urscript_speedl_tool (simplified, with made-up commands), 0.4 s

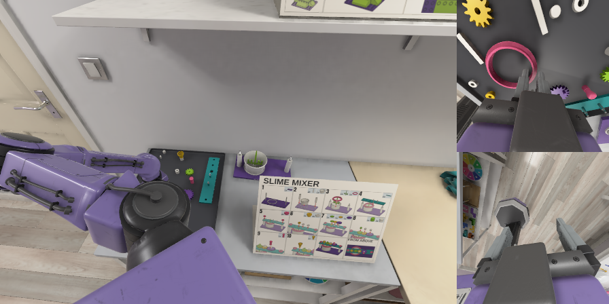R 452 407 -242, 0 100 0, 53 0 -85, 94. L -280 730 438, 0 100 0, 63 0 77, 19. Base. Head 58 46. Camera 772, 0 72 69, 100 0 0

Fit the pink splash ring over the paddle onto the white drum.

right: speedl(in_tool([0.000, 0.000, 0.000, 0.00, 0.00, 0.00]), a=5)
right: rq_move(0)
left: speedl(in_tool([0.000, 0.001, 0.026, 0.00, 0.00, 0.00]), a=5)
left: rq_move(203)
set_base([0.000, 0.000, 0.000])
set_head([0.00, 0.00])
